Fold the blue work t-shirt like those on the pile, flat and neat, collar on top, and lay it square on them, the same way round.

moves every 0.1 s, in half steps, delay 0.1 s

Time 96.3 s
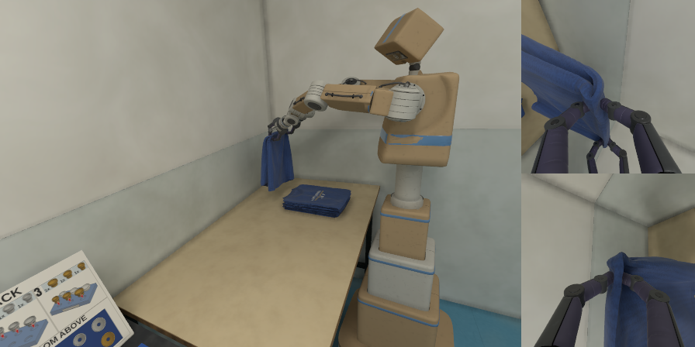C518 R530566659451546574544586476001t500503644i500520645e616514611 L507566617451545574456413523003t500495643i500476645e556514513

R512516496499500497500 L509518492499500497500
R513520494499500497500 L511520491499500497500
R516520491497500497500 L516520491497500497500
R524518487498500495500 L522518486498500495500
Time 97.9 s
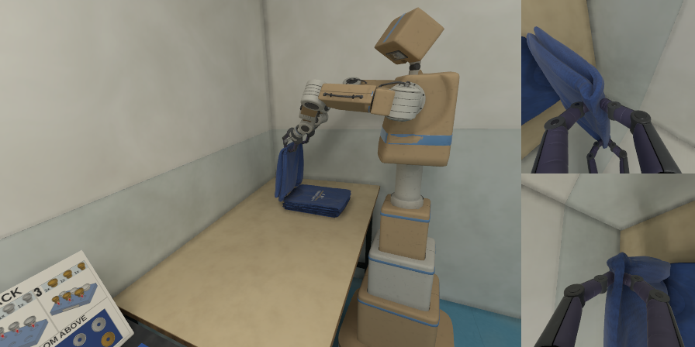C518 R551582648459558570557577470001t500503644i500521645e620514620 L528582606459558570443424530003t500495643i500476645e551513507

R531516483498500495500e498490493 L531514483498500495500
R532514481498500495500e495490490 L529516483498500495500
R532516481498502493500e496492488 L529516483498502495500
R529516483498502493500e498498493 L529516483498502495500
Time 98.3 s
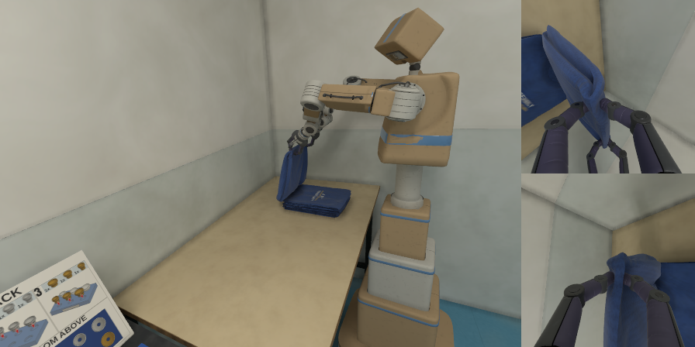C518 R556586645460561569559574469001t500503643i500521645e620512619 L533586603461561569440426532003t500495643i500476645e551514507

R529518484498500495500e499496496 L529518483498500495500
R531520483498500495500e496498492 L529520483498500495500
R531518483498502495500e498502495 L529520483498500495500
R529520483498502495500e499506497 L529520483496500494500
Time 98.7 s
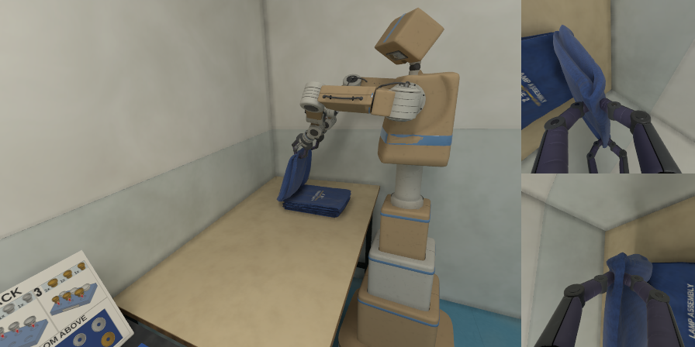C518 R562590642463564568562571467001t500503643i500521645e620511618 L539591600464564568438429533003t500495643i500476645e550515506

R529520484498500495500e498502495 L529518484
R529520484498500495500e494498487 L529520484497500497500
R529520484498500495500 L529520484498500495500
R529520484498500495500 L529520484498500495500
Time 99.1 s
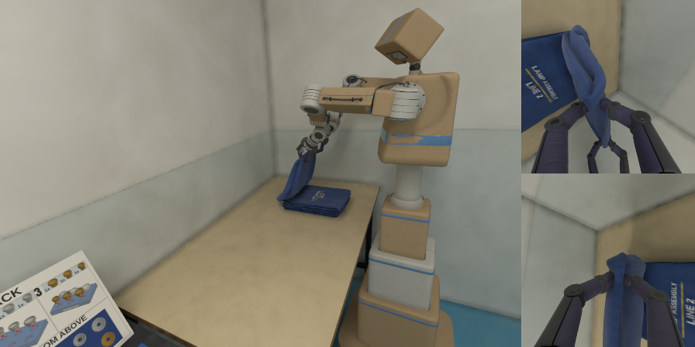C518 R568596639465566567564568466001t500503643i500521645e619511616 L545596596466566566435432535003t500495643i500476645e550517507

R529520484498500495500 L527522484498500495500
R529522484498502495500e496504492 L529522484497500497500
R527522484498502495500e493502485 L527522484497500497500
R524518485e495504490 L524520485
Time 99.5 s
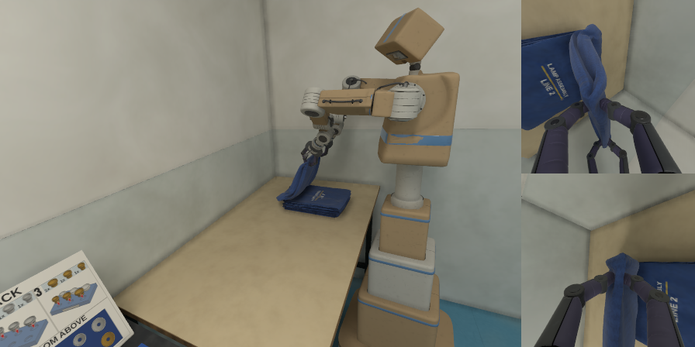C518 R574601635468569565567565464001t500503643i500521645e618513615 L551601593468569565433435536003t500495643i500476645e550520507

R524518487497500497500e496510494 L524518487499500497500
R521516488 L521516488499500496500
R518514489499500497500 L518514491499500497500
R515512493499500497500 L513512492499500497500
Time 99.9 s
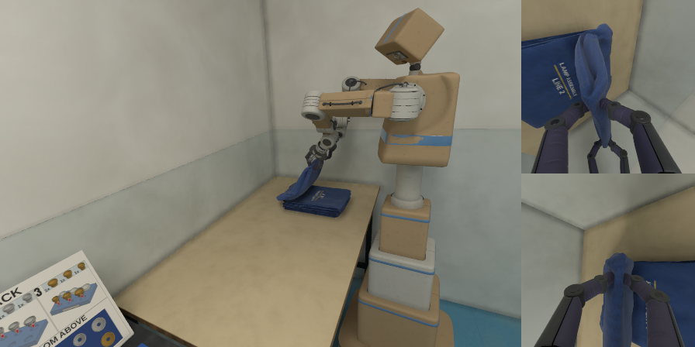C518 R579606633470570564568563463001t500503643i500521645e617514613 L556606591470570565431437537003t500495643i500476645e551523507

R513510494499500497500 L513510492
R508504494 L511506493498500499500
R506502494 L508502496
R506500496
